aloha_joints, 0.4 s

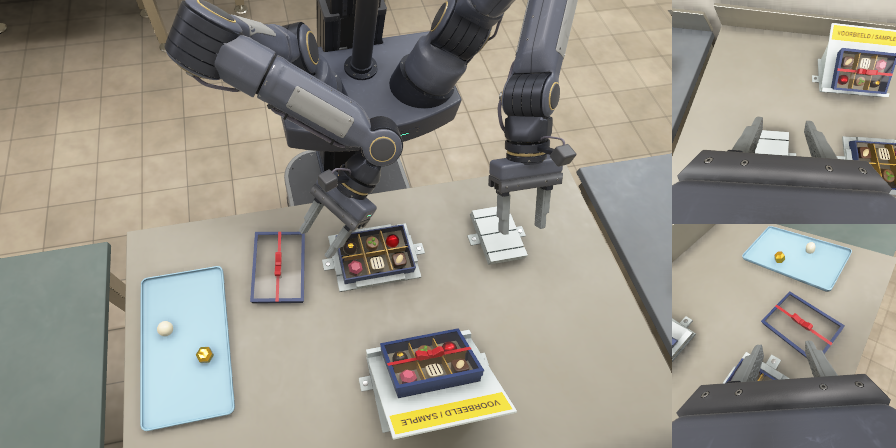R joints 16 38 49 110 93 -89 127, 484 -223 86, 35 -56 -75, -85 -53 -1, 60. L joints -27 20 -11 107 125 -26 52, 560 136 147, 67 -3 -74, -4 -100 1, 60. Torso joints 479. Camera 827 -290 851, -43 12 -89, 22 97 3
[-0.463, 0.350, -0.190, 1.859, 2.179, -0.451, 0.916, 0.54, 0.278, 0.666, 0.855, 1.920, 1.631, -1.548, 2.208, 0.55, 0.479]

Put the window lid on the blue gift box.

[-0.463, 0.349, -0.189, 1.858, 2.180, -0.452, 0.915, 0.54, 0.271, 0.708, 0.787, 1.773, 1.717, -1.659, 2.320, 0.55, 0.479]
